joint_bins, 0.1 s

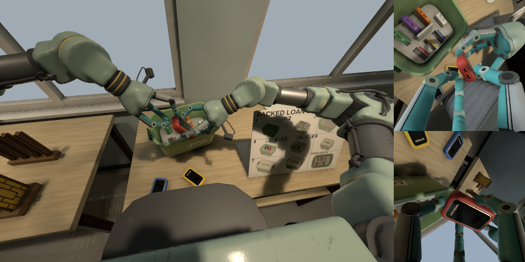R joints 84 50 -85 120 -81 48 136, 423 -29 1036, 0 82 -57, -2 57 82, 62, tips 0 -36 146, 36 21 146, -34 20 146. L joints 107 41 -93 117 -84 68 -35, 426 37 1091, 0 -57 -82, 0 -82 57, 24, tips 0 40 146, 9 -5 146, -9 -5 147. Torso joints 362. Base. Head -9 49. Camera 104 -12 1393, 65 -10 -76, -15 -99 0

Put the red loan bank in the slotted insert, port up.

128 128 128 128 128 128 128 85 128 128 128 128 128 128 128 128 128 125 125 126 130 124 123 134 31 128 125 128 125 130 128 132 130 127 128 128 128 128 128 128
